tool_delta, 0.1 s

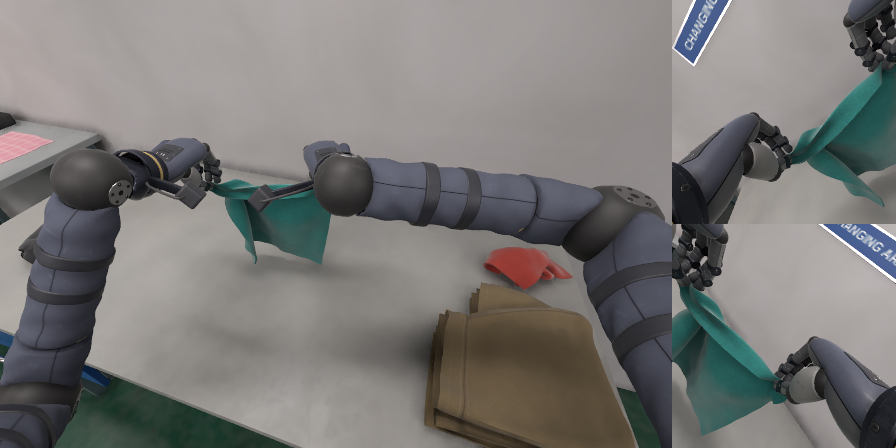R -30 316 464, 0 87 49, -24 -47 85, 0, tips 15 38 125, 20 54 126, 3 54 126, -12 47 122, -28 49 110. L -237 311 464, 1 87 49, -25 47 -84, 1, tips 14 -42 123, 21 -58 126, 4 -56 126, -12 -50 122, -27 -52 109. Base. Head 0 42. Camera 1388, 0 67 74, 100 0 0

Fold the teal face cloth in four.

R499500500500500500499t501517494i499488495m501494497r500501500l500500500 L500500500500500500499t503488495i499510497m500505498r500500500l500500500 B500500562
